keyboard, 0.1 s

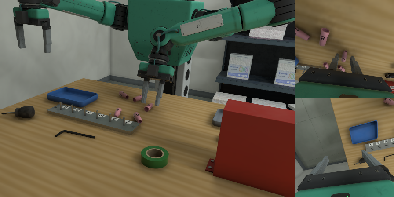R -368 161 876, 0 100 0, 89 0 -46, 110. L 25 310 814, -14 92 -38, 93 -1 -37, 37. Camera 1137, 2 35 94, 100 -5 0

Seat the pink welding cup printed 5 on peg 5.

L> f4
